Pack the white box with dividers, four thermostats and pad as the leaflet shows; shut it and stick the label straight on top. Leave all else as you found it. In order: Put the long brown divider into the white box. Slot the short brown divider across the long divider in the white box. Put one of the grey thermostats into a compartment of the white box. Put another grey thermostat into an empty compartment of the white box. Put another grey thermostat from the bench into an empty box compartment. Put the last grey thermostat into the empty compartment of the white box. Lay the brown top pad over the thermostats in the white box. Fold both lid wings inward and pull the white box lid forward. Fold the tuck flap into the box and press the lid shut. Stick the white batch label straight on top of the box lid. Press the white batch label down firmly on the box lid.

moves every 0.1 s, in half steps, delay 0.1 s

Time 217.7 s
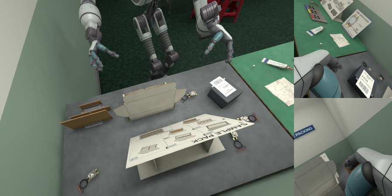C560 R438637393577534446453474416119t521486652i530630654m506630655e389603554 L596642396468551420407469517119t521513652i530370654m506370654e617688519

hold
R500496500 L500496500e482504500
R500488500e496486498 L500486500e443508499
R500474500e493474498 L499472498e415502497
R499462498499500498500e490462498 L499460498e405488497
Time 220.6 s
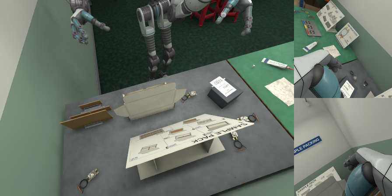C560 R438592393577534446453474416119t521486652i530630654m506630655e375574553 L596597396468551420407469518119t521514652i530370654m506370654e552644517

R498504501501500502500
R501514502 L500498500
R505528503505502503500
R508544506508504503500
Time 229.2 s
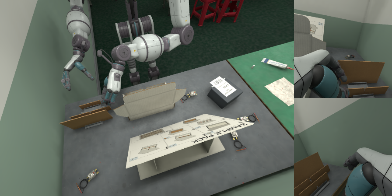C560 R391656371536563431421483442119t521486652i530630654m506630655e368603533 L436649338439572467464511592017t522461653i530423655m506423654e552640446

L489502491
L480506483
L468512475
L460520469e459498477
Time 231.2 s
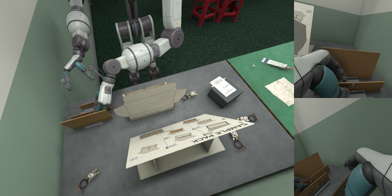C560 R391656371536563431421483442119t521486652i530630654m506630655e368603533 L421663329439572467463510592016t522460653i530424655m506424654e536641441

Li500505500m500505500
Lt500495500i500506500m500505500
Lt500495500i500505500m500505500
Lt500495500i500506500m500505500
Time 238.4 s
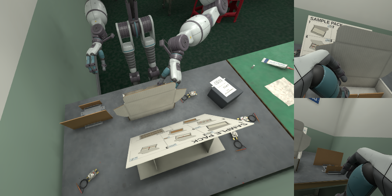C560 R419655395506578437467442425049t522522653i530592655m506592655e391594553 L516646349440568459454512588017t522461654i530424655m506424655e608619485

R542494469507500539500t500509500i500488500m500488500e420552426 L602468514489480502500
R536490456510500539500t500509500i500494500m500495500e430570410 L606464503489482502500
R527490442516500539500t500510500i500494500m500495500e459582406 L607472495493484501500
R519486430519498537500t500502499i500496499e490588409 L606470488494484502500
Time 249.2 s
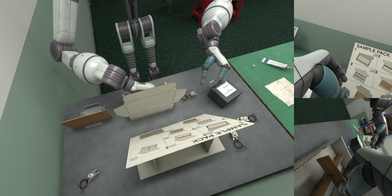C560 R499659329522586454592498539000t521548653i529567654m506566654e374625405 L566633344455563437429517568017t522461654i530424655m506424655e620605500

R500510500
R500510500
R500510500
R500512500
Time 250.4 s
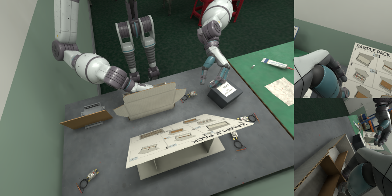C560 R497665331519586453594497533000t521548653i529567654m506566654e374628410 L566633344455563437429517568017t522461654i530424655m506424655e620605500

R500500500
hold
hold
hold
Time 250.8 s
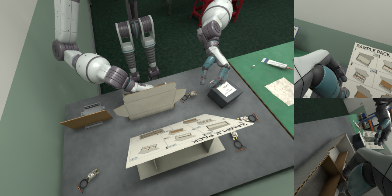C560 R498665331518586453594498533000t521548653i529567654m506566654e374628410 L566633344455563437429517568017t522461654i530424655m506424655e620605500

hold
hold
R499500498500506500500
R496500498499512498500
hold
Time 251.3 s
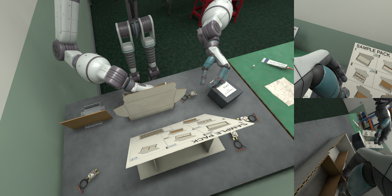C560 R497665330517586452596497529000t521548653i529567654m506566654e374628411 L566633343455563437429517568017t522461654i530424655m506424655e620605500

R498500501500504500500
hold
hold
hold
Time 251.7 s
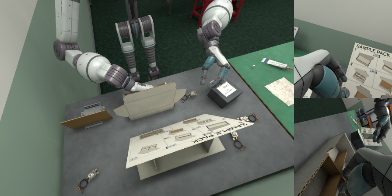C560 R497665331516586452596497527000t521548653i529567654m506566654e374629412 L566633343455563437429517568017t522461654i530424655m506424655e620605500

Lt500501500i500497500m500501499
Lt499512502i499484503m500509493
Lt499531502i496466502m501522471
Lt500545500i494456499m502521452
Lt501538497i493463495m502511451
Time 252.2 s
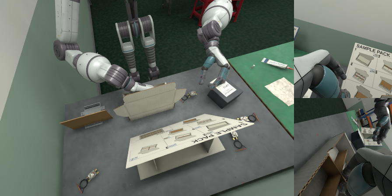C560 R497665331516586452596497527000t521548653i529567654m506566654e374629412 L566633344455563437429517568039t521479656i528400658m507440636e620605500

Lt501526495m501502471
Lm501501489
Lm500500494
hold
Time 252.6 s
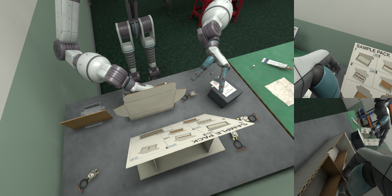C560 R497665331516586452596497527000t521548653i529567654m506566654e374629412 L566633344455563437429517568082t522512652i522373654m509447597e620605500

hold
hold
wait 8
Rt501509497i500494498m500496498 L507498499503500500500t500491502i500503501
Rt500502500i500498500m500499500 L519494497508502501500t500488502i500506501
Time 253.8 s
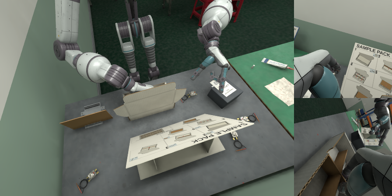C560 R497665331516586452596497527000t521548653i529567654m506566654e374629412 L566633344455564437429517568082t522512652i522373654m508446593e620605500

Rt500499500i500501500m500501500 L536490493516504500500t500485501i500509501
L552488490523506502500t500487500i500510500
R502496499t500500499i500501499m500501499 L569486485530510501500t500489500i500510500
R500486500t500499500i500501500m500501500 L582486479534512500500t499490500i499510500
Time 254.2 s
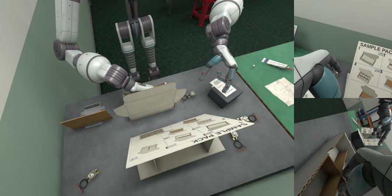C560 R497664331516586452596497527001t521546653i529568654m506568654e374629412 L575632342452571449432507573059t522495653i522386655m508446593e630591494

R498470501t500496500i500504500m500504500 L593486473534516500500t500489500i500510500
R497456503500502500500t500492500i500507500m500508500 L596492467534518500500t500489500i500511500
R491446508503506497500t500494500m500507500 L599498462531522497500t500489500i500511500
R483444514507512496500 L597506456526524493500t500491500i500511500
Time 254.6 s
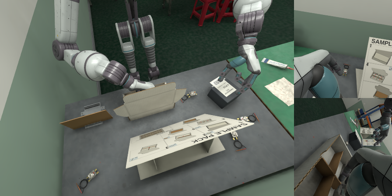C560 R496656331515586452597497526014t521540653i529574654m506575654e373627411 L594631337448581472441490580040t522482653i522399655m508446593e639575484

R471450522513520494500 L596516452518528493500t500491500i500511500
R464456526515526493500 L590522448512532492500t500501500i500502500
R457462527516530488500e477508549 L586528447504534489500t500497499i500505499m500500497
R456462525518532487500e478510554 L579532448498534486500t500501500i500503500m500499500
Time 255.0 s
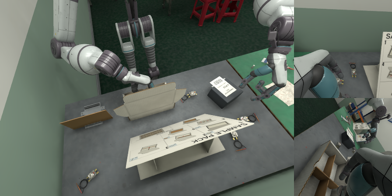C560 R489647336513590458599490509016t521540653i529576654m506576654e368627417 L612635327449585491459485590031t521477653i522407655m508446592e637575471

R456464522521532487500e481508551 L572540451493532485500t500497500i500504500m500500501
R456462517521532487500 L563538453488532486500t500500501i500501500m500500502
R458462510519530486500i501500500 L553534460487528488500t500495499i500504499m500500498
R458462507521530484500 L541534467487524488500t500498500i500501500m500499500
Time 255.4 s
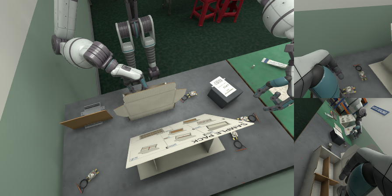C560 R481640341514594468597481485016t521539653i529576654m506576654e365628426 L625643318454589496479494598027t521475653i522410654m508446593e632580458

R460460500521530484500 L529524478489516491500t500498500i500502500
R461460497521530484500 L519512486492510494500t500497500i500503500m500500498
R461462492520530483500 Lt500499500i500501500m500500501
R463464487521528482500e505510524 L503502497t500501500i500499500
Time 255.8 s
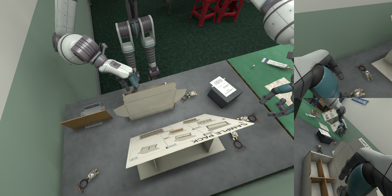C560 R473632341519596479589474462016t521539653i530576654m506576654e363629432 L630646314458590495487500599022t522472653i522413654m509445591e630583454

R465464480520528480500 Lt500502500
R466466479520528480500
R466468473520528480500
R467470471520528480500
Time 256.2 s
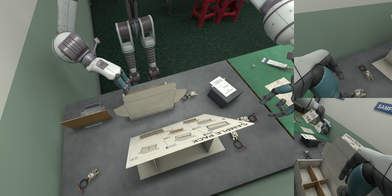C560 R466625337530595488575469442016t521539653i530576654m506576654e365631435 L630646314458591494487500599025t521473653i522411654m508445593e630583454

R467474465517528480500
R470476462517528480500
R471480457516528478500
R471484454517530477500e536520505
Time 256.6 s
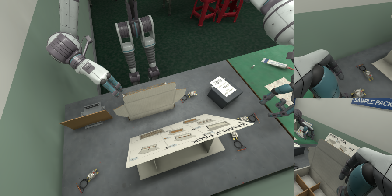C560 R460620330542591493558468425016t521539653i530576654m506576654e369634436 L630646314458591494487500599025t521473653i522411654m508445593e630583454

R471488451516530478500e541522504
R474490448514530477500
R474498443513530478500
R476504442513530478500
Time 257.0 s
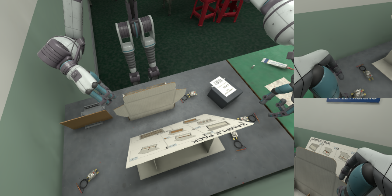C560 R455618319555583493535469412016t521539653i530576654m506576654e377638437 L630646314458591494487500599025t521473653i522411654m508445593e630583454

R475510437513530478500
R475516434510530478500
R478522429510532478500
R480530428509532479500
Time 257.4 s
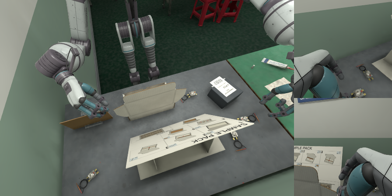C560 R451619308564576488515473405016t521539653i530576654m506576654e384640436 L630646314458591494487500599025t521473653i522411654m508445593e630583454

R481538424509534479500e574522491
R483546422507534481500e579520490
R485548428507530483500e575516488
R488544437504526486500e543506489
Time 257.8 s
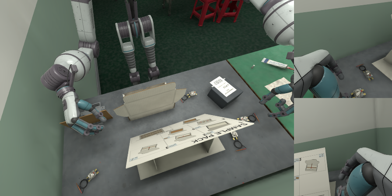C560 R447628290571566477487480403016t521539653i530576654m506576654e401645433 L630646314458591494487500599025t521473653i522411654m508445593e630583454

R492536454503520492500e513500494
R494526471502514496500e496498495
R498510486e496500498
R499506496e498502501
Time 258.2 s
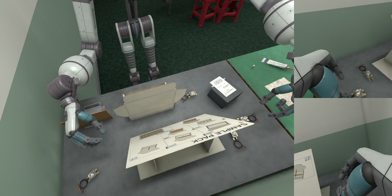C560 R446633283572563471477483404016t521539653i530576654m506576654e402645431 L630646314458591494487500599025t521473653i522411654m508445593e630583454

Re501502502
R500498500
hold
hold
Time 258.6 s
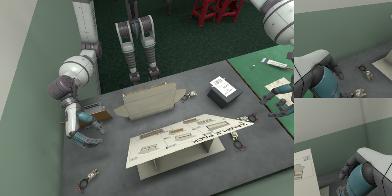C560 R446633283572563471477482404016t521539653i530576654m506576654e402645431 L630646314458591494487500599025t521473653i522411654m508445593e630583454

L494508500
L490518498
L480534496502500499500
L472546492
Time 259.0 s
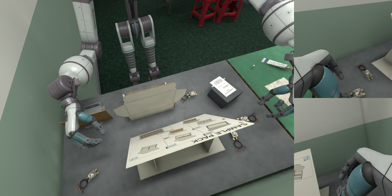C560 R446633283572563471477482404016t521539653i530576654m506576654e402645431 L628649314458591494487500599025t521473653i522411654m508445593e629584453

L462556490e485518486
L462562490503500500500
L468556493
L472552495
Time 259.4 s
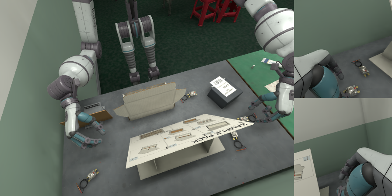C560 R446633283572563471477482404016t521539653i530576654m506576654e402645431 L621661312458591496487498599025t521473653i522411654m508445593e625589450

L480540499
L485528497
L492520499
L494514500
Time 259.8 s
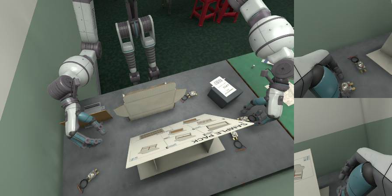C560 R446633283572563471477482404016t521539653i530576654m506576654e402645431 L618667312458591496487498599025t521473653i522411654m508445593e623592449

hold
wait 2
Lt500497500i500503500
Lt500493500i501506500
Lt500490500i501509500
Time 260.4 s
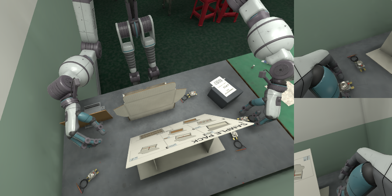C560 R446633283572563471477482404016t521539653i530576654m506576654e402645431 L617668312458591496487498599021t522471653i522413655m508445593e623592449

Lt500489500i501511500
Lt500490500i501511500
Lt500491500i501510500
Lt500501499i500501499
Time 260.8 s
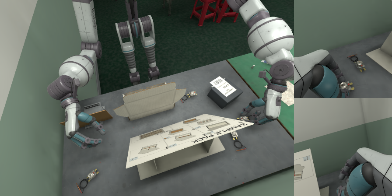C560 R446633283572563471477482404016t521539653i530576654m506576654e402645431 L617668312458591496487499599008t521462654i523422656m508445593e623592449

Lt501496498i501505498m500500497
Lt501492496i501509496m500501496
hold
Lt501489497i502510497m500500496
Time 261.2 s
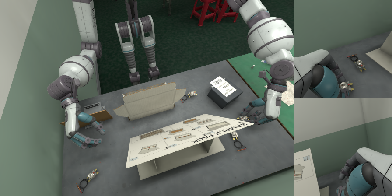C560 R446633283572563471477482404016t521539653i530576654m506576654e402645431 L617668312458591496487498599007t522462652i524423654m509446590e623592449

Lm500500496
Lm500500496
Lt501490498m500500496
hold
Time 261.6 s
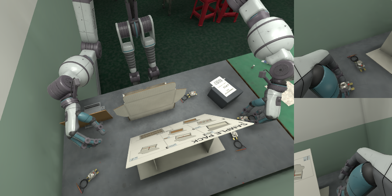C560 R446633283572563471477482404016t521539653i530576654m506576654e402645431 L617668312458591496487498599007t522462652i524423654m509446585e623592449

Lm500500496
L500492500
L498484501m500500496
L494466502
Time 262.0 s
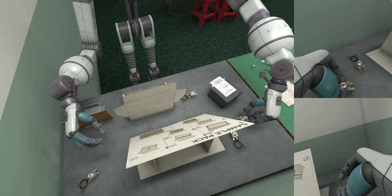C560 R446633283572563471477482404016t521539653i530576654m506576654e402645431 L617666312458591496487498599007t522462653i524423654m509446581e623592450

L484454506497500500500
L465442514494502502500m500499499
L446438526492502507500
L428438536491502508500e528480557
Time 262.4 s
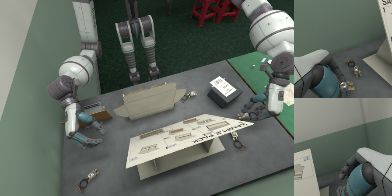C560 R446633283572563471477482404016t521539653i530576654m506576654e402645431 L611656314457590493487501599007t522462653i524423654m509445579e627589456

L418438542489502509500e530478562
L407442549491502511500
L406444550492500512500
L404444551491498513500
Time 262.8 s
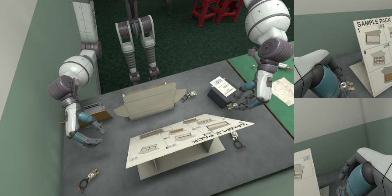C560 R446633283572563471477482404016t521539653i530576654m506576654e402645431 L593644323452587488487507599007t522462653i524423654m509445579e633584468

L405446553491498513500
R500502500500502500500 L405452556492498512500
L404452554492498512500
L401458554491496513500
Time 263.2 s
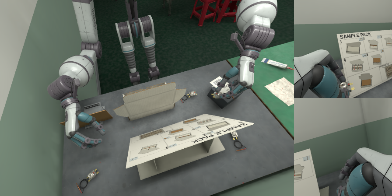C560 R446633283572563470476482405016t521539653i530576654m506576654e402645432 L574633334446582481484512598007t522462653i524423654m509445579e635582479

R500500500 L398464551491496513500
L394470549489494515500
L390474545489494515500
L388486542489492518500
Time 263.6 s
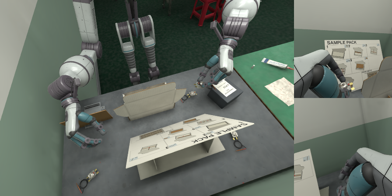C560 R446633283572563470476482405016t521539653i530576654m506576654e402645432 L553626344440575473479518596007t522462653i524423654m509445579e632589487

L386496533486490517500
L385514520483488517500
L387528507482486519500t502490498
L394546491480486517500
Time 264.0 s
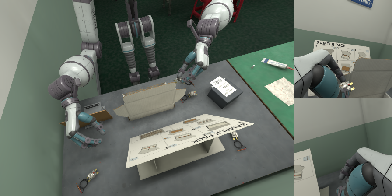C560 R446633283572563470476482405016t521539653i530576654m506576654e402645432 L530627348434564460469525592007t522462653i524423654m509445579e613614494

L404560477479486516500
L420566469481488514500
L437562467484490512500
L460548472487492506500
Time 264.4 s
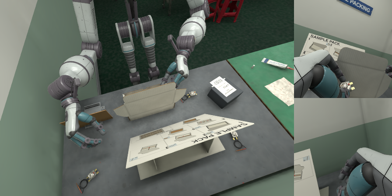C560 R446633283572563470476482405016t521539653i530576654m506576654e402645432 L514638342432551447458532585007t522462653i524423654m509445579e583636498

L476534481491494505500
L489518491
hold
hold
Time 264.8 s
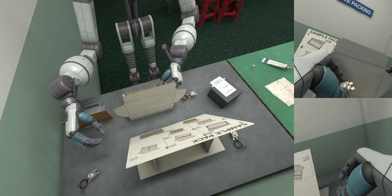C560 R446633283572563470476482405016t521539653i530576654m506576654e402645432 L511642339432547443455535582007t522462653i524423654m509445579e574640498

hold
L500502500503500497500
L499504498507502496500
L500508497513504497500
L500512497520506496500
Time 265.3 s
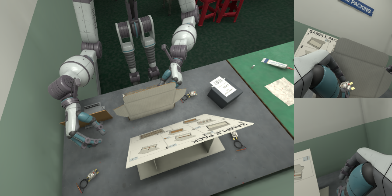C560 R446633283572563470476482405016t521539653i530576654m506576654e402645432 L510643339433550446457533584007t522462653i524423654m509445579e576639496

L499518496526506493500e557474456
L498522494528508492500e557472450
L500530494523508493500e546476458
L500536497517506496500e529484469
